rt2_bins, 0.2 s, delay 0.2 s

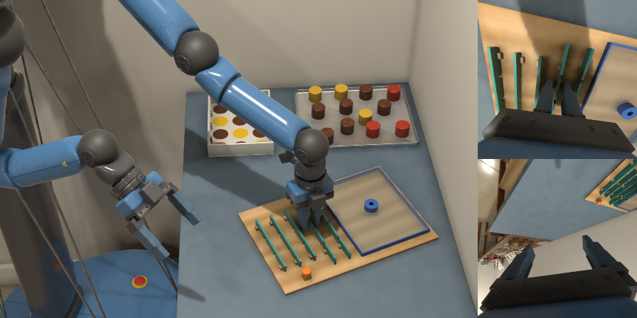R 405 -289 226, 72 -26 -64, 35 94 0, 94. L 617 -18 27, 0 0 -100, 80 60 0, 20. Base. Camera 798 -1248 1358, -20 71 -68, 97 23 -4

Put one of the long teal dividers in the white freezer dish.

0 128 128 128 128 128 128 0 128 128 128 128 128 128 254 128 128 128
